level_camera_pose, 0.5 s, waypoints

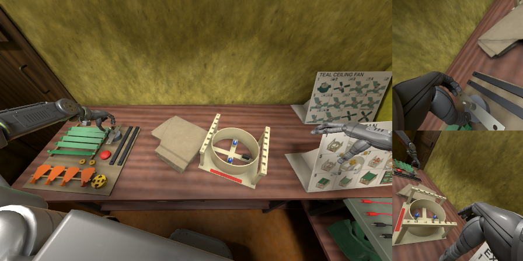R 389 335 234, -25 95 17, -45 -27 85, 81, tips 13 -10 103, 18 89 104, 3 90 105, -11 90 102, -24 88 86. L -446 513 480, 0 100 0, -41 0 -91, 42, tips 12 -9 104, 20 -63 105, 5 -63 105, -8 -34 55, -18 -33 50. Base. Head 14 49. Camera 1418, 0 75 66, 100 0 0
R597584308475595517455473585081t500500500i500500500m500500500r500500500l500500500 L389628370500600500459500409042t500500500i500500500m500500500r500500500l500500500 B500500500 E500500

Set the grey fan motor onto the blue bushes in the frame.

L388631370500600500459500409031t500493500i500503500m500502500r500499499
